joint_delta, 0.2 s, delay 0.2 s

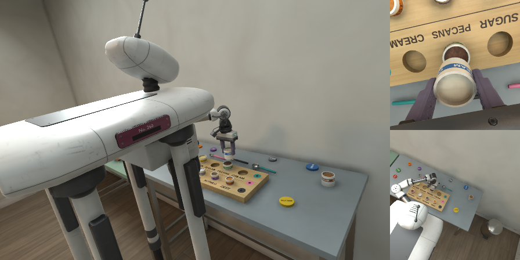R joints -74 99 81 121 -102 -92 -48, 637 86 132, 0 0 -100, 0 100 0, 51. Torso joints 668. Base. Camera -254 -603 649, 66 68 -31, 67 -72 -16

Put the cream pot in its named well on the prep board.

R588493535553520537366489
